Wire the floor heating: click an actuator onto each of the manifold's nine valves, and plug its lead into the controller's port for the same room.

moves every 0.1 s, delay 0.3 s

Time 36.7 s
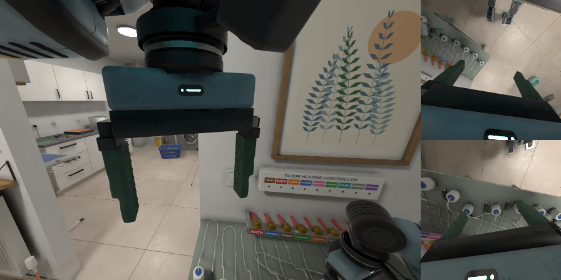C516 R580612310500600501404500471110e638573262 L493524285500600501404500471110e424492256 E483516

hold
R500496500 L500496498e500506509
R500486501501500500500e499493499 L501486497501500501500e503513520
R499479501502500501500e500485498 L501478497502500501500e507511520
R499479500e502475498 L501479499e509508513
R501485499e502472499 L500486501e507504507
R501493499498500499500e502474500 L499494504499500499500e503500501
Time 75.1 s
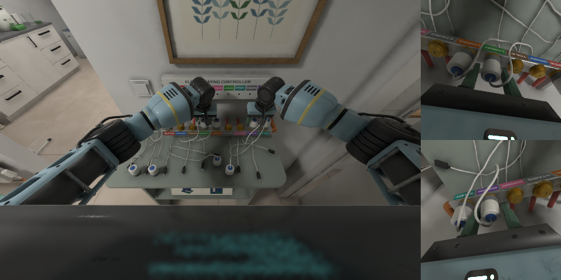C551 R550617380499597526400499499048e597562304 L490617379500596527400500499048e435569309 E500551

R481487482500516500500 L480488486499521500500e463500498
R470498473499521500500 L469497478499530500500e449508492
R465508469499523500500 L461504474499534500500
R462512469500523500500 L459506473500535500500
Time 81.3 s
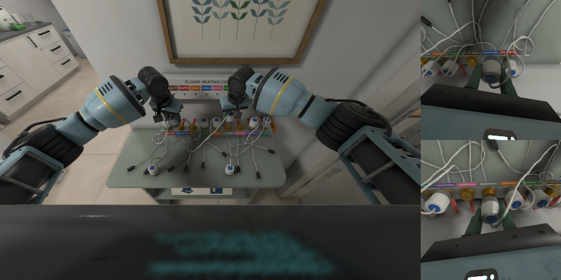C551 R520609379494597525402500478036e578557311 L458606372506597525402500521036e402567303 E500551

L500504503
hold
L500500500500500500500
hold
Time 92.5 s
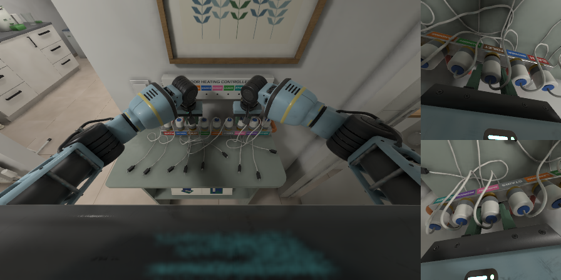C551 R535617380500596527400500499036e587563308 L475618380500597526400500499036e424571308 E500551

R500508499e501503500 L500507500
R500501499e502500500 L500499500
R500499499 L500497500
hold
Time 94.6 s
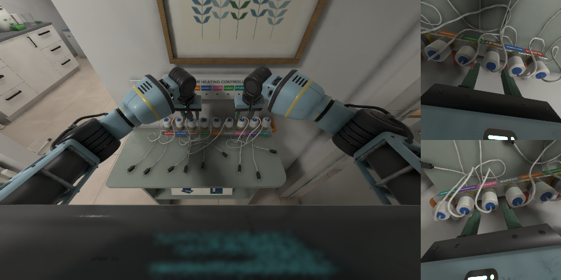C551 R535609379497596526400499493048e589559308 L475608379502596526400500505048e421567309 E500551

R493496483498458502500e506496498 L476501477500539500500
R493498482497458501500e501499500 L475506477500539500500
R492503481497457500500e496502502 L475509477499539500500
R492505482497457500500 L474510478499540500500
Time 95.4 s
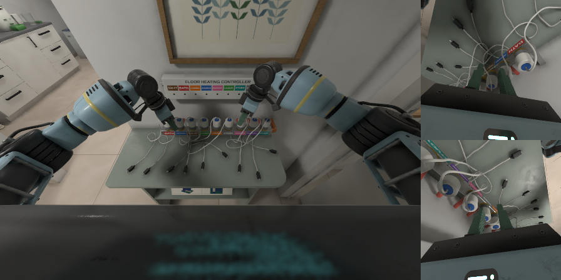C551 R530604366476597500468492405028e592557307 L457607361524596511458500591033e393568297 E500551

R493512486497458498500e479498507 L469514482499539500500
R493513489498457498500 L469515483499539500500
R493514492499458498500 L469515484500540500500
R492515493499458497500 L468514484500540500500
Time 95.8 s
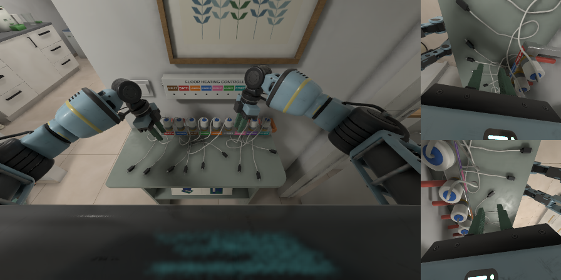C551 R527609359483597482531488406028e585559309 L444613352527596496516500599033e385569291 E500551

R492516494499458497500 L468514484499539500500e491495493
R492517495500458497500 L467514484500539499500
R492517497500458497500 L468514485500540499500
R492517498500458497500e483500501 L468516485499540500500
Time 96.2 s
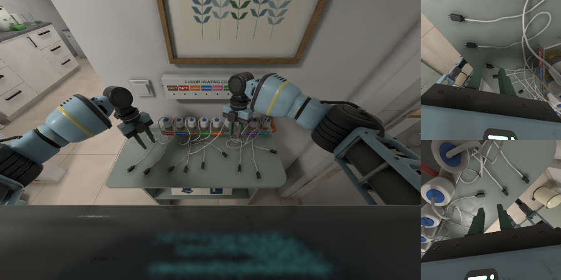C551 R523615354502597474581483444028e574559312 L430619345520596481569500572033e381569288 E500551

R492517499501458498500e488499501 L469516487500539500500
R492517500502458498500 L472516489500538500500
R492518501502458498500 L477517490499533500500
R492518502502459498500 L484517494499524500500
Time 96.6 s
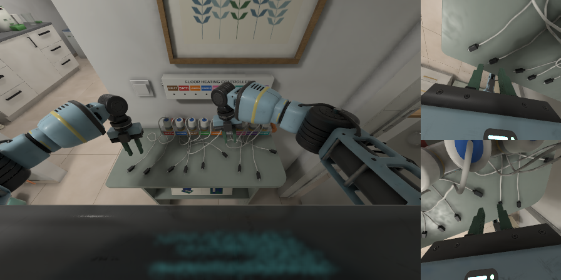C551 R520622353522596482598478504028e565560313 L416626338505596472598500520033e377568284 E500551

R493516502502465499500 L492514497500515500500
R496515501501474500500 L497509499500507500500
R498513501501484500500 L499504500
R499509500501493500500 L500502500
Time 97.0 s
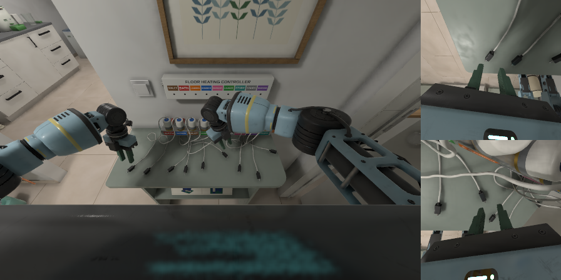C551 R516630353531595502575474560028e563561312 L405633334492596472596500472033e374568281 E500551

R500504500
R500501500500500500500
hold
R500500500
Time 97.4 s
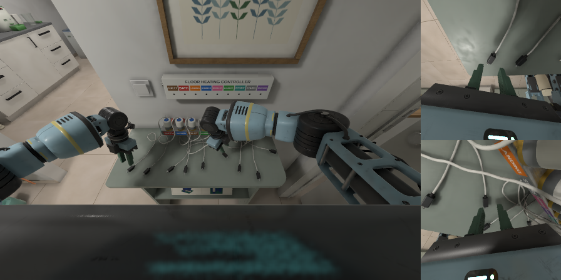C551 R515635354530595512556473578028e564563312 L404636333490596472594500466033e374569281 E500551

hold
R500506500 L500507500501501500500
R500518498500501501500 L499520499502504499500
R500525497 L499528498502505499500
R500524499 L499526499
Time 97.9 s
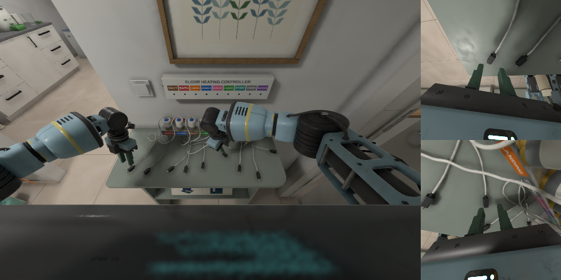C551 R515636354530595512556473578028e564563312 L405636334490596473594500466033e374569281 E500551

R500516500500500500472e495505499 L500518499501501500467
L500509500
R500501500 L500502500
hold
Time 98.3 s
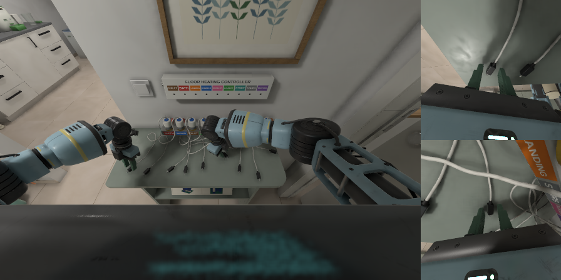C551 R515645353529595512557473578028e562568311 L404646333490596475592500461033e375573280 E500551

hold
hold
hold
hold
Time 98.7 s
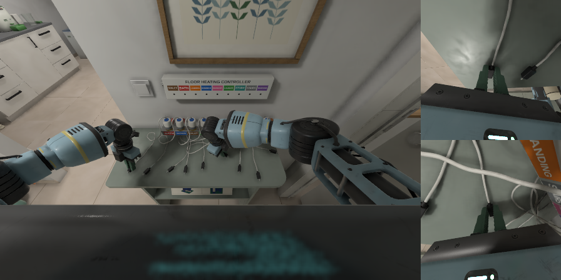C550 R515646353529595512557473578012e562568311 L404648333489596476592500461012e375574280 E500551

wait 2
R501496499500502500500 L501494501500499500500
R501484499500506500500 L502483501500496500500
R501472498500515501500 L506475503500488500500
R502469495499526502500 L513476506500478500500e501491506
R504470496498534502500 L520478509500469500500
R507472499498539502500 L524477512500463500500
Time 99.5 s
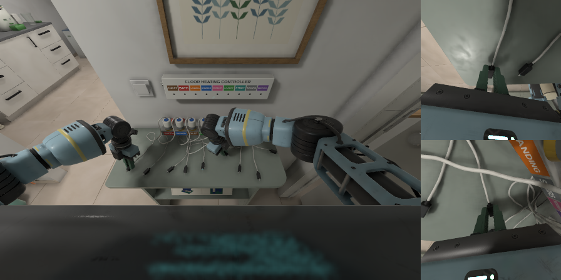C551 R515641352529595510562473573012e563566311 L405643333491597476594500466013e375572279 E500551

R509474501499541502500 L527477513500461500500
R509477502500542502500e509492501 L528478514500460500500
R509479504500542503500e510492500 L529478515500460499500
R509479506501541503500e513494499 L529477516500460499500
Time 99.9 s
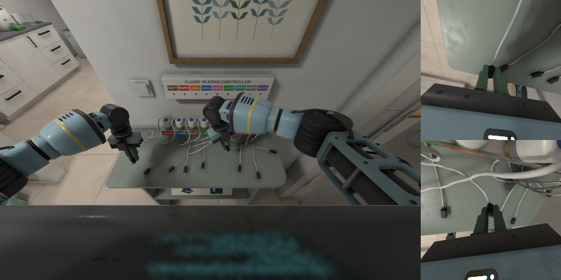C551 R517628351526596493592477532012e565562312 L414633337504597474599500514012e376570282 E500551

R509482507501541502500e515496499 L529478516500460500500
R508483507501542502500 L529480515499460500500
R508481508502542502500 L528479516500460500500
R509481509502541501500 L527477517500460499500
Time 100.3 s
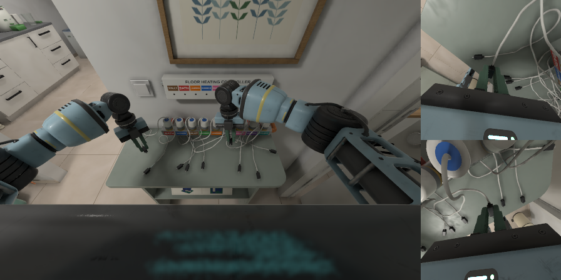C551 R521620353515597481596481478012e570559312 L425624344517596480578499563012e379569286 E500551

R509482509502541501500 L527478516500460499500
R509482510503541501500e520494496 L527479517500460500500e508495509
R510482510503541500500e520492496 L527479517500460500500
R511482511503542499500 L526478517500460500500
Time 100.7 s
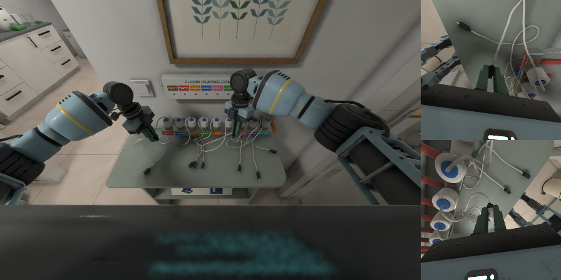C551 R525611357499598479564485424012e577558311 L438614350526596493528500596012e382569289 E500551

R510483511502541499500 L525479516500460499500
R511482511502541499500 L524478517500460499500
R511482511503541499500 L524478517500460500500
R512482511503541498500 L524479517500460500500
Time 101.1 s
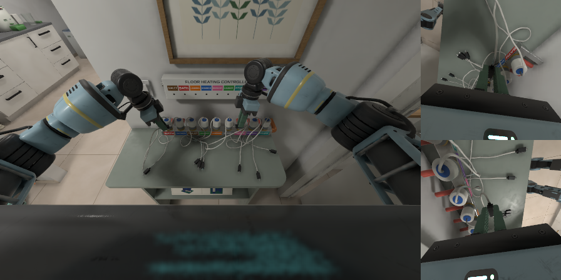C551 R529603361487599488506489401012e586556310 L449605358526596509468499595012e387567294 E500551

R512483511502542498500e507488499 L523479517500460500500
R512483512501542497500 L522480517500460500500
R512483512501541497500 L519483517501463500500
R511485513501541497500 L513488517501470500500
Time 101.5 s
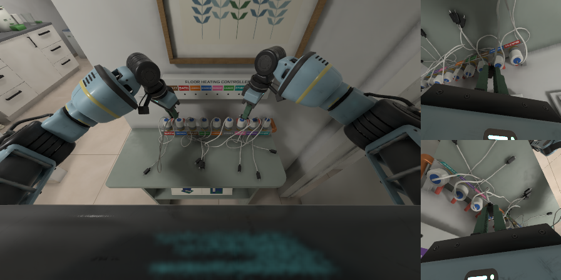C551 R535594367486599503440494420012e592553308 L461594366515596524415500553012e397564301 E500551

R509487513501538497500 L508492517500480499500
R507490513500532497500 L503496517500490499500
R504494514500522498500 L500499514500496500500
R502498516500511499500 L500500508
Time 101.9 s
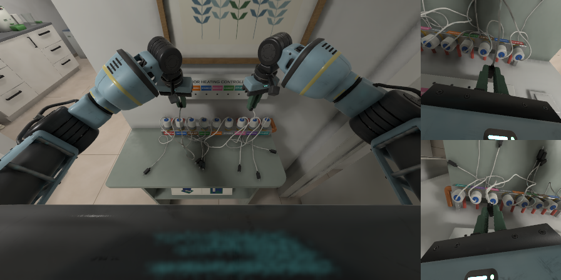C551 R539588372493599510407497464012e591548308 L468587373502596528400499509012e412560308 E500551

R501499514500504500500
R500499507501501500500
R500500502 L500500500
R500501500500500500500
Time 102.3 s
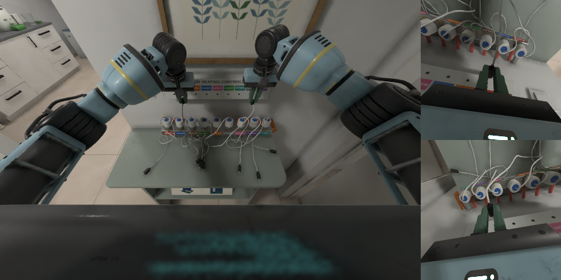C551 R541585379500599511400500499012e586546311 L469586379500596528400500499012e417557310 E500551

hold
hold
hold
hold
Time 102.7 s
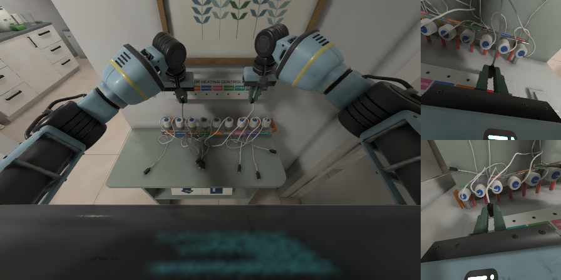C551 R541585380500599512400500499012e584545311 L469586379500596528400500499012e417557310 E500551

hold
hold
R500499502 L500500502
R500499510501500500500 L500500509
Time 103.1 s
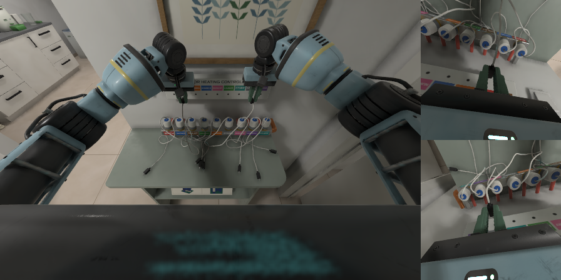C551 R541585380500599512400500499012e584545311 L469586379500596528400500499012e417557310 E500551

R500498517503500500500 L501499517
R500499518 L500500519
R500500516 L501500517500500500500
R500500515 L501499515
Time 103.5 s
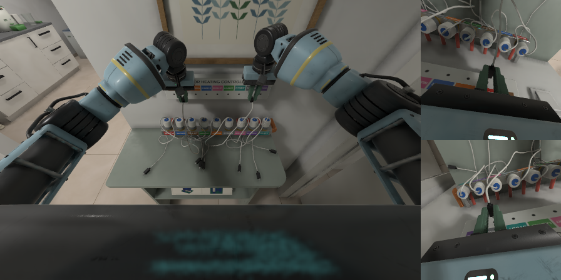C550 R541585383500599512400500499012e582545312 L469586382500596528400500499012e419557311 E500551

R500501517 L501500516
R500501515 L501500515
hold
hold
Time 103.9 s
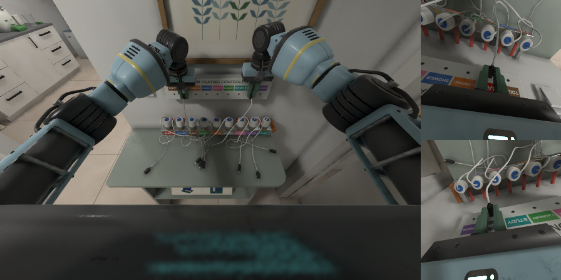C550 R541585389500599512400500499012e575543315 L469586388499597526400500499012e425553314 E500551

hold
hold
R500500506 L500500506e492499499
R500500500 L500500500e486502498
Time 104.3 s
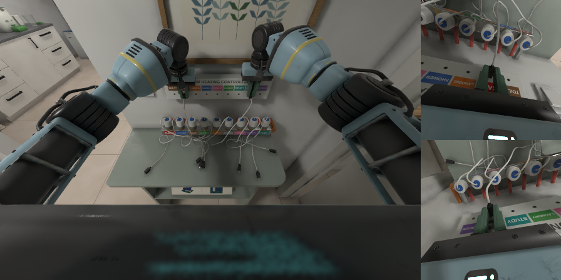C550 R541585389500599511400500500012e572543316 L469586389499597525400499499012e427553314 E500551

R500500498 L500500498e490502499
Le496501500
hold
hold
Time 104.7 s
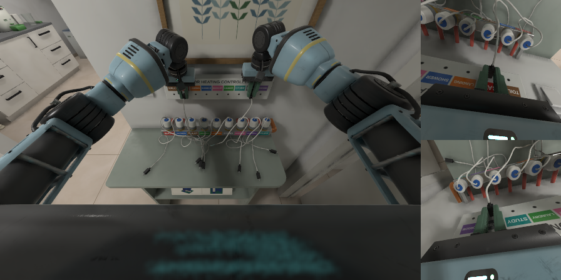C551 R541585387500599513400500499012e576543313 L469586387500596527400500499012e424553312 E500551

hold
R500499499500500500515 L500499499500500500515
hold
hold
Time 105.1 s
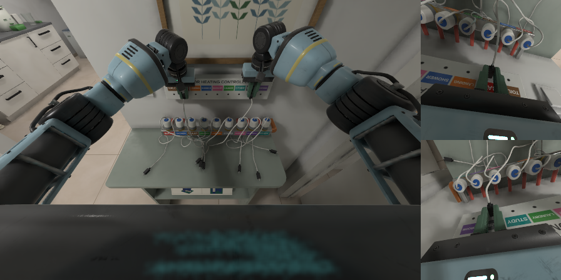C551 R541585387500599514400500499012e577544313 L469586387500596528400500499012e423553312 E500551

hold
hold
hold
hold
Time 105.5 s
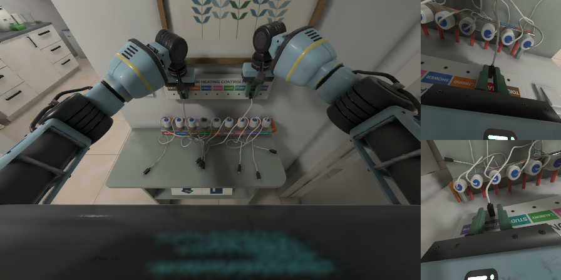C551 R541584387500599514400500499027e578544313 L469586387500596528400500499012e423553312 E500551

L500501500
L500500500
R500490498e502492500 L500490497
R501478496500501500500e504486499 L501478492
R505479493501507501500 L506480486499500500500
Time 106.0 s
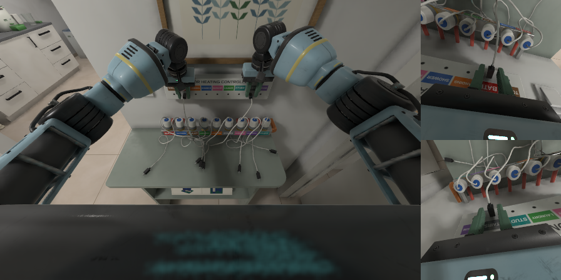C551 R541584387500599514400500499027e578544313 L469586386500596528400500499027e423553312 E500551

R509491490502514502500 L511493479497501500508
R517507485504522503500 L517510472495502500500
R525518479505530504500 L521521467495502500500
R529527476506533503500 L521529464495502500500
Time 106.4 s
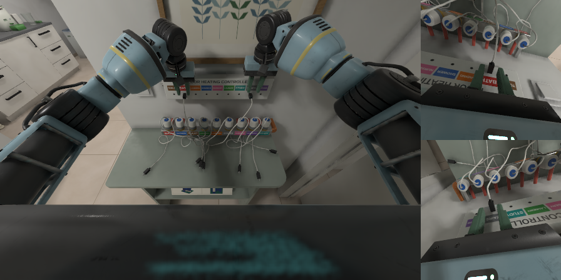C551 R542578385500599515400499504027e580540312 L470580383500596527400500499027e422551312 E500551

R529532476507534502500 L517533463495502500500
R527535477506533502500e533519479 L513536464495502500500
R527536478506533501500 L510538464494502500500
R527537478507533500500 L509539464494502501500
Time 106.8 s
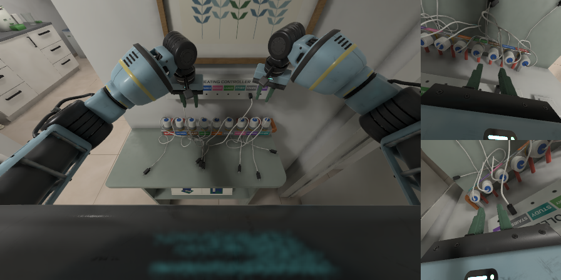C551 R550583378502598521408494538027e597547306 L478586371501598522400500502035e421558311 E500551

R527539478506533499500 L508540464495503501500e495524491
R526540481506532498500 L508539465495503500500e495523490
R523543484506532497500 L507540466494502500500e497524489
R518545489505531496500 L507540467494502500500
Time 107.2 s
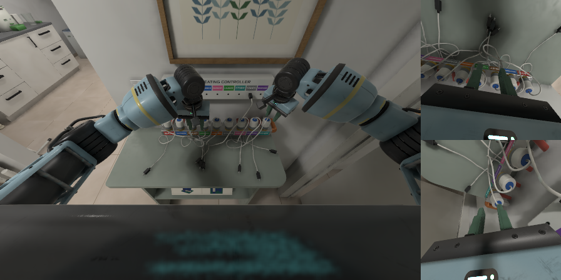C551 R564601367514595528442485580027e610557297 L484605353500599513400500505035e419571307 E500551

R515547493505530495500 L506541469495502500500
R510541496504524496500e487519502 L505537476496502500500
R506533497502517497500e488513503 L503531484497501500500
R502520499501509498500 L502521491
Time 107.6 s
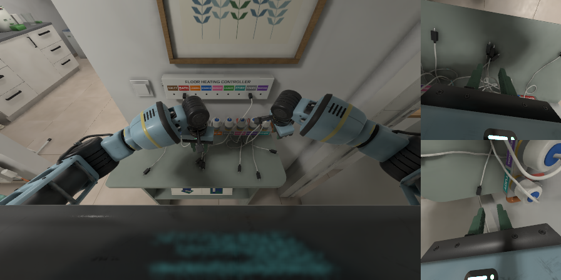C550 R573617360529592526480479596027e612566293 L487620340500600506400500509035e418581302 E500551

R500511499 L501511497
L500503500
hold
hold
